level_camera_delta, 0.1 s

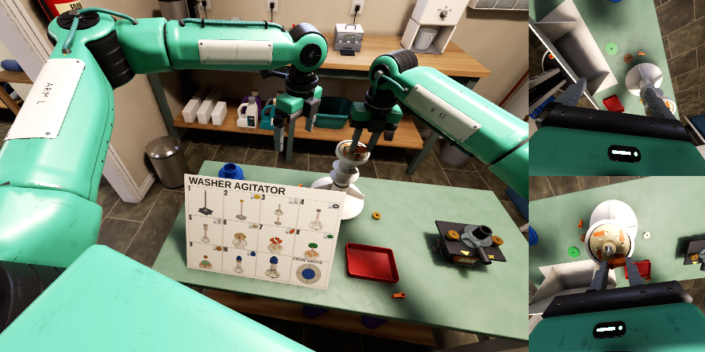R 272 406 492, 0 100 0, 99 0 -13, 33. L 79 359 477, 0 100 -1, 72 1 70, 110. Base. Camera 700, 0 73 68, 100 0 0

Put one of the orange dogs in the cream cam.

R500505500500500500498 L500500500500500500501 B500500500
